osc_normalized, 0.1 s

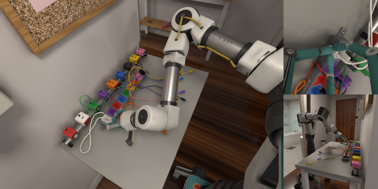R 586 -26 29, 69 0 -72, 72 -1 69, 4, tips 0 -2 198, 10 4 199, -11 5 199. Base. Camera 277 201 681, 32 -53 -79, -88 -47 -4

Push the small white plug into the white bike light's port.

[0.007, 0.002, 0.006, 0.000, 0.000, 0.000, 0.94, 0.000, -0.013, 0.000, 0.008, 0.005, -0.006, -0.008, 0.005, -0.006, 0.000, 0.000, 0.000]
